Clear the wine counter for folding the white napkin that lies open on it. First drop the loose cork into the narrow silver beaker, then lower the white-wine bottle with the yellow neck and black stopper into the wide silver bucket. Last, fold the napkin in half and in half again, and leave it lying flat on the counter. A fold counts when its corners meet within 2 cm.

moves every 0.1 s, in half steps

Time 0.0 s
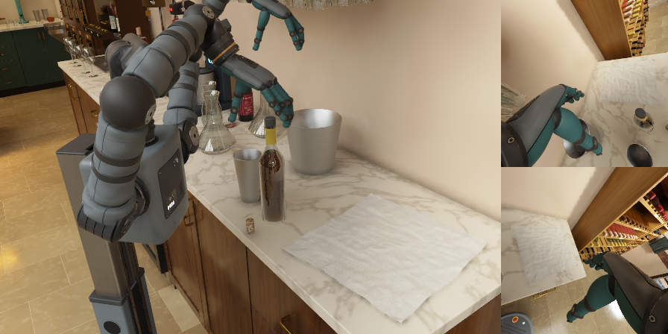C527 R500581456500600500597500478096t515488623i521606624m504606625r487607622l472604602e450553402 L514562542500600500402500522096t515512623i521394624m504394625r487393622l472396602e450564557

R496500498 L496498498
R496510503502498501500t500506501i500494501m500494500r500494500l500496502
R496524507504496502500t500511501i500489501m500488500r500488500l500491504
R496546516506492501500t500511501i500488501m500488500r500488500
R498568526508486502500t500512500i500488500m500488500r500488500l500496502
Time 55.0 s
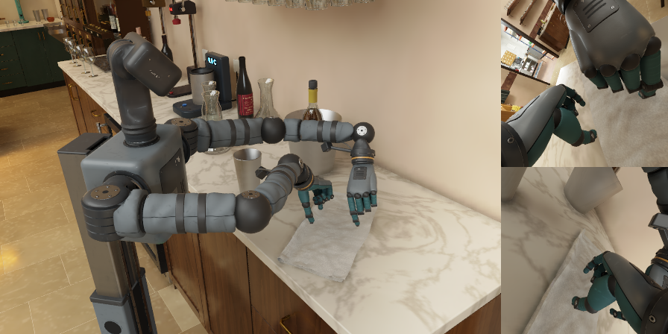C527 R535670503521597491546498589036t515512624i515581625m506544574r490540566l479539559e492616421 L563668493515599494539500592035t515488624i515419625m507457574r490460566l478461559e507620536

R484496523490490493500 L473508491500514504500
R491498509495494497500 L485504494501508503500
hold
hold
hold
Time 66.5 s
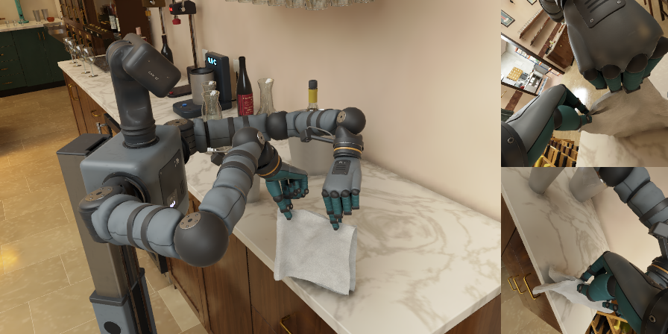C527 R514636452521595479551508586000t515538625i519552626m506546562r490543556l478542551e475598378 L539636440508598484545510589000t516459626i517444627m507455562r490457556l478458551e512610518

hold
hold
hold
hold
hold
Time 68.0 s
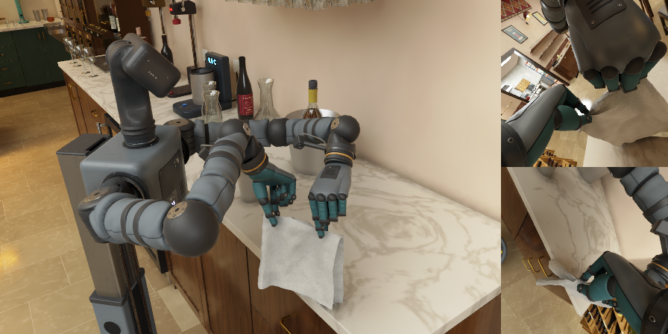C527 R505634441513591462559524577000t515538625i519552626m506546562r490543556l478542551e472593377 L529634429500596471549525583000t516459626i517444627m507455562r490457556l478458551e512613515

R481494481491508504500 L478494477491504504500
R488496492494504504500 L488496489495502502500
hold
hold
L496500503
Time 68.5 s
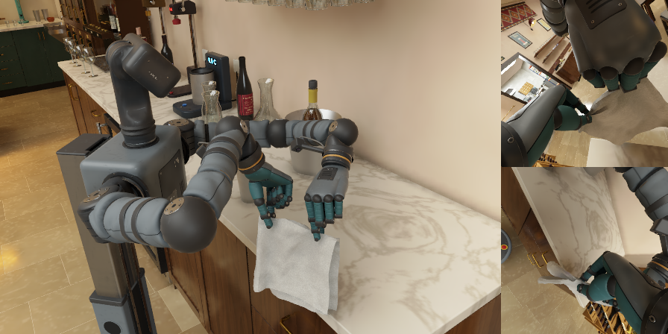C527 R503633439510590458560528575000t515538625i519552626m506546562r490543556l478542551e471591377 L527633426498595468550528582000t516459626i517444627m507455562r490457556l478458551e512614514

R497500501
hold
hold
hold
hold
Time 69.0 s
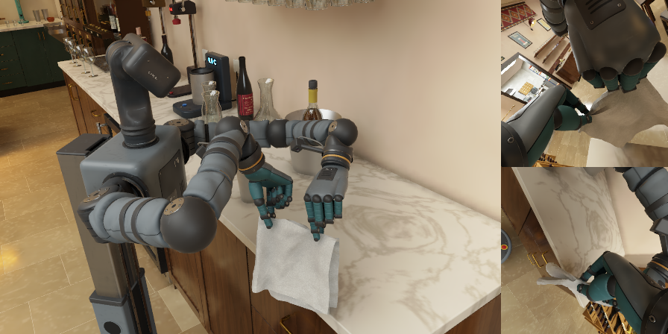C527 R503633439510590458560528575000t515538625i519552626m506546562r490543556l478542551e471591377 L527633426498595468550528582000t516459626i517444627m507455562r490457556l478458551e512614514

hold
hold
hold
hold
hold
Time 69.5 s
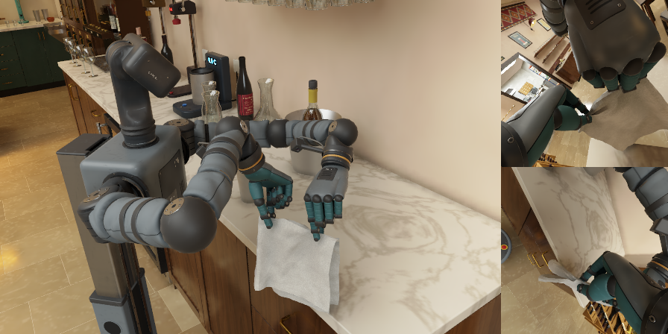C527 R503633439510590458560528575000t515538625i519552626m506546562r490543556l478542551e471591377 L527633426498595468550528582000t516459626i517444627m507455562r490457556l478458551e512614514

R498502504 L498500504
R504510513 L504510513
R510520525501498498500 L510520525
R516526535 L516526535
R519526541 L519526541
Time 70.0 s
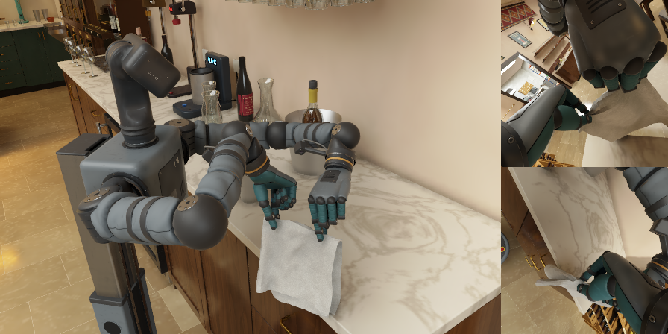C527 R507638445510590458560528575000t515538625i519552626m506546562r490543556l478542551e475592380 L530638432498595468550528582000t516459626i517444627m507455562r490457556l478458551e512616517

R524524550504498497500 L524524550
R527520557506498496500 L527520557
R528520559505498498500 L528520559
R528520559505496498500t502521492i502479490 L528520559501498498500e496502525
R528520559506496496500t502519493i501481492 L529522562504498497500e493500526
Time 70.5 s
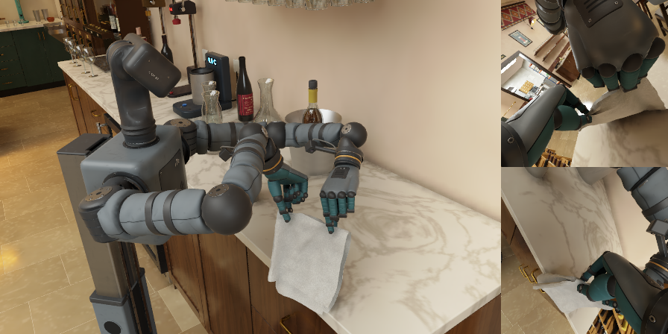C527 R515644461513592463558523578000t514538625i517552626m506546562r490543556l478542551e484595393 L539644448499595469549528582000t516459626i517444627m507455562r490457556l478458551e510620526

R530522560507496495500t503522491i503477489 L529522562504498497500e493504521
R530526560510494494500t503525489i504474487 L529526562502498496500e494506520
R530528560512494495500t504529487i505471485 L531528563503498495500
R530530560512494495500t505532485i506468482 L531530561
R530532560512494495500t505535482i507465479 L530534560504498497500
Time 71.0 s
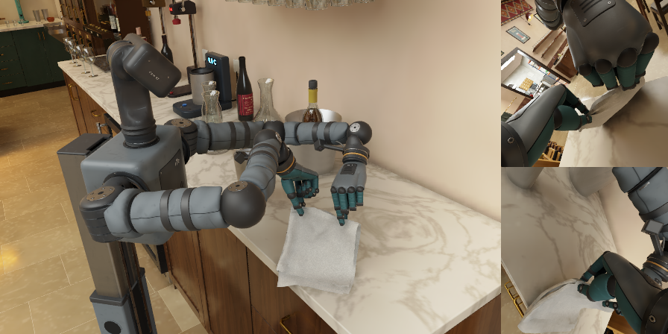C527 R523651477518594471556515582000t514538625i517552626m506546562r490543556l478542551e489602405 L547651464502595470549525584000t516459626i517444627m507455562r490457556l478458551e508622533

R529538558512494495500t506536481i508463478 L528538559503498495500
R528542555513494493500 L527542557503498495500
R526548550513494493500 L524548553503498495500
R524552546513492493500 L523552548505498496500
R521556542513492493500 L520556544505496496500
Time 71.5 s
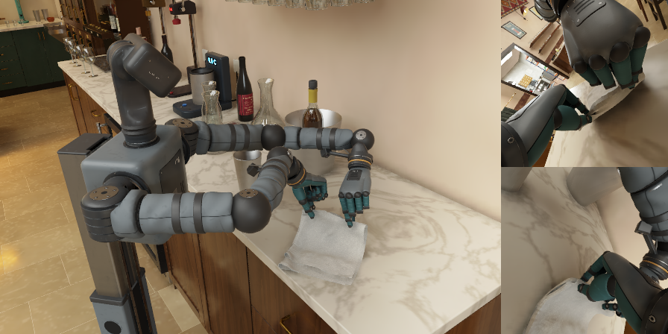C527 R533666494524596484550502587000t514539625i517552626m506546562r490543556l478542551e492612416 L557666482507596473548521585000t516459626i517444627m507455562r490457556l478458551e507625534

R520554540512494495500 L519554541503496495500
R517548536511494497500 L516546540
R514538534509496496500 L514536534502498496500
R512530529507496495500 L510530528
R510520523t505530486i506470484 L508522524
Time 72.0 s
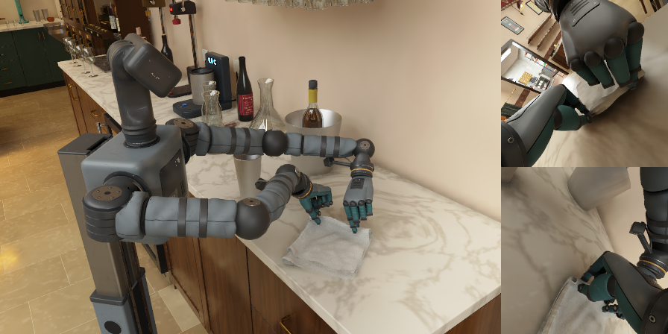C527 R538677505528596492546494589000t514538625i517552626m506546562r490543556l478542551e491621424 L562678492510596474546518587000t516459626i517444627m507455562r490457556l478458551e508628530

R503510511t503522492i504477490r500501499l500500499 L501510512
R497502501503500499500t503518493i503480492
L492498498503500499500
Rt503520493l501500500
Rr500499501
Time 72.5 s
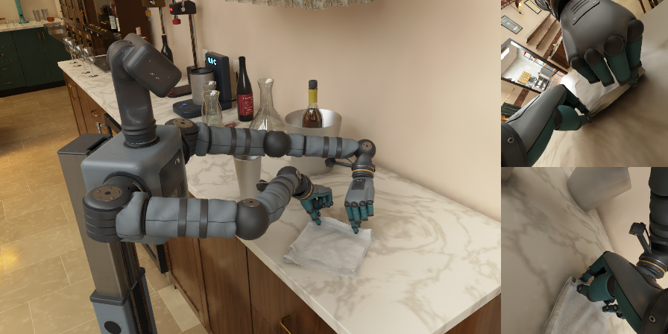C527 R539678506529596493546492588000t515537625i519551626m506546562r490544555l478542550e491623425 L563678493511596475547518587000t516459626i517444627m507455562r490457556l478458551e509627526

hold
Ri501481492
hold
Rl500500501
hold
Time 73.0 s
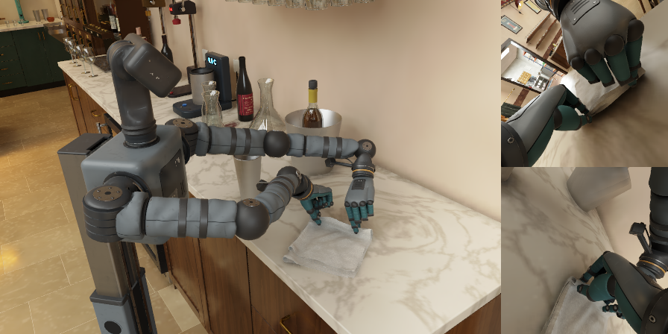C527 R539678506528596493546492588000t514537625i518551625m506546562r490543556l478542550e491623425 L563678493511596475547518587000t516459626i517444627m507455562r490457556l478458551e509627526

R497498496
hold
hold
hold
Rm500499501 L490496497t501480493i503524491m500500501
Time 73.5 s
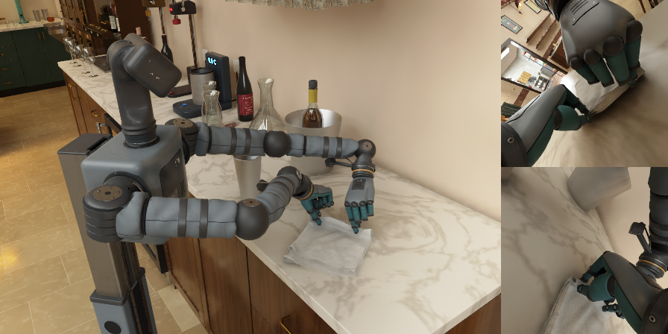C527 R539678506528596493546492588000t514537625i518551625m506546562r490543556l478542551e491623425 L563678493511596475547518587000t516459626i517444627m507455562r490457556l478458551e509627526

R495496497t502512496i501491496m500499503r500499502l501499502 L490494497t500491496i501513495m500501503r500501502l500501501
Rt501496499i498508500m500498507r500498506 L492494498t500512500i499491500m500501506r500502507l501502505
R496496498t501485500i498519500m500500506l501498507 Lt500526499i499475499m500501510r500502505l500501506
R496496498t501482500i498521500m500499508r500499507l500499504 L492494498t500528499i499472499r500501503l501501507
R496492498t500487500i498515500r500499505 L492492498t500518499i499482499r500500502l500501504
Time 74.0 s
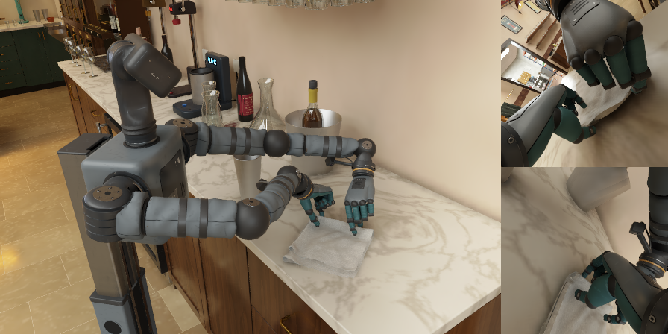C527 R539677505528596493546493588019t515523625i515570626m506543572r490541564l479540557e491622425 L563678493511596475547518587031t515485625i515421626m507456573r490460562l479460558e509626527

R496484498t500495500i499505500r500499503l500500502 L490482497m500500502r500500502
R496472498 L490470497t500501500r500500502
R495456497500502500500 L493454501498498499500r500500502
R494446495499506502500t500501500l500499501 L493442505500496500500r500500502
R489454490499516506500 L494444512502490501500r500500502e493474528
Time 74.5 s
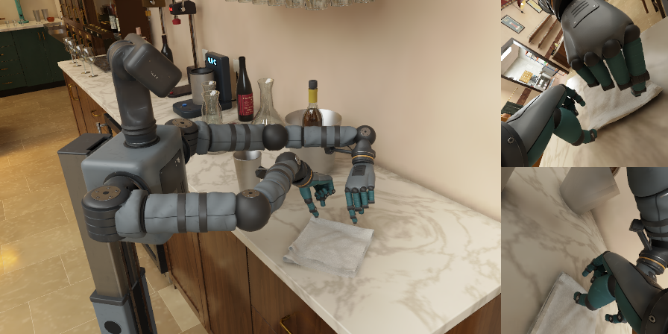C527 R539668505528596492548493588022t515521625i515573626m506543574r490540566l479540559e492617424 L563668494511596475545518587035t515488625i515418625m507456574r490460565l478461559e508624532

R483470485500524509500 L497454523502482501500
R482482482501530512500 L501462530502478501500
R481486481501534512500e499498502 L500468531504478502500
R481490479501534512500 L500470531504478502500
R481494477501534512500 L501472530502478501500
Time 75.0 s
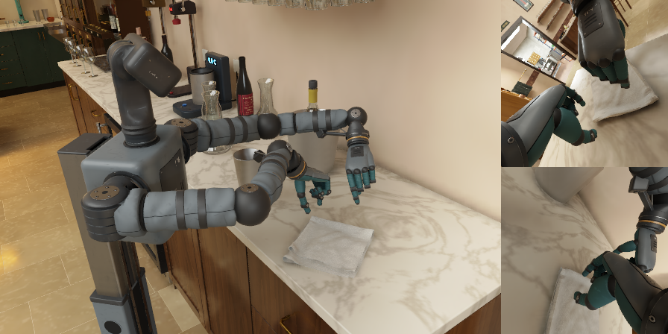C527 R534663500513598487573499568021t515521625i515573626m506543574r490540566l478539559e492614424 L565657503514597480525516596035t515488625i515418625m507456574r490460566l478461559e504619543

R481494477502534510500 L500474527502480501500
R481496477502534505500 L497478523502480501500
R481498477502534505500 L496480521500482500500
R481502477504534505500 L494484520500484500500
R482504475505534503500 L494486517500484500500
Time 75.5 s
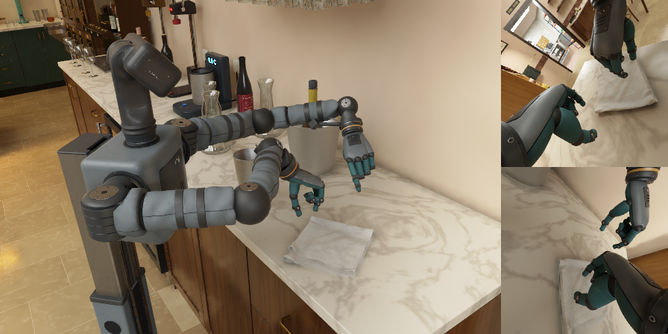C527 R529663494504599487590502543021t515521625i515573626m506543574r490540566l478539559e492612423 L565652510517597483509515598035t515488625i515418625m507456574r490460566l478461559e499618550

R480506474505534503500 L494488515500486500500
R480506474505534503500 L493490514499486497500
R482506473505534503500 L494490512499486497500
R482508473504536500500 L492492512498488499500
R480510474505536498500 L491494509499488497500
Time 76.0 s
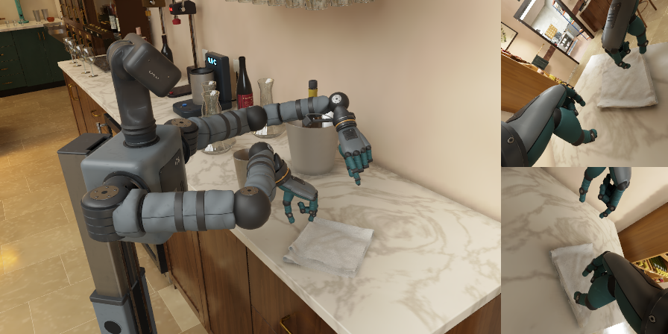C527 R524665487499600493600502508021t515521625i515573626m506543574r490540566l478539559e492613421 L564650514520597485495516599035t515488625i515418625m507456574r490460566l478461559e494618556

R480510474505534498500 L491494509499488497500
R481510472505534498500e499518497 L491494509498488499500
R481510472505534498500e499518497 L493496510498490499500
R482510473505534498500e499518502 L493496510499490497500
R482510473504534500500 L491494509499488497500
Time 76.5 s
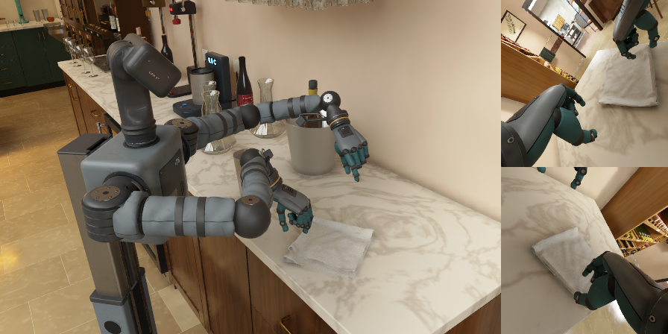C527 R519668480499600499597501475021t515521625i515573626m506543574r490540566l478539559e492618419 L563649517524596486485517597035t515488625i515418625m507456574r490460566l478461559e489618561

R483508476504530500500 L492494507501490498500
R484506483504522500500 L493496505501492498500
R490504488503514499500 L495496502
R495502493 L497498501500498500500
R497500496500502500500
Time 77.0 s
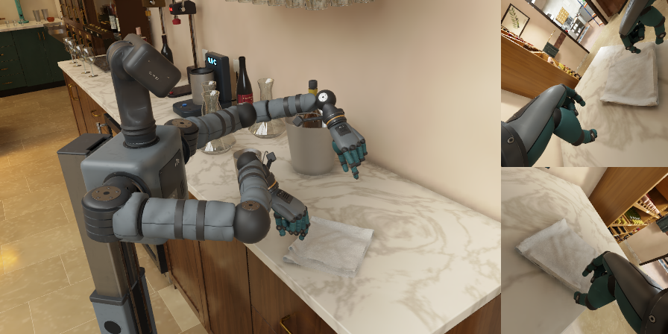C527 R517670477499600502592501461021t515521625i515573626m506543574r490540566l478539559e491620418 L563648519525596488480517596035t515488625i515418625m507456574r490460566l478461559e486617564

hold
L495498497
hold
R496500498t500504500i500496500
R496510498t500509498i501490498
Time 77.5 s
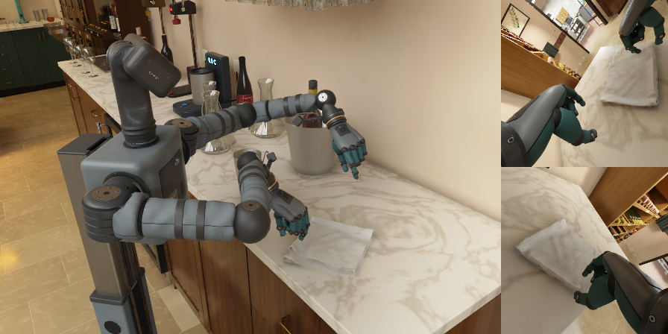C527 R517670477499600502592501460018t515524625i515571626m506543574r490540566l478539559e491620419 L562648519525596488480517596035t515488625i515418625m507456574r490460566l478461559e486617564

R496522495t500503500i500497500
R496530495
R496530495i500502501
R496528494
R496522494
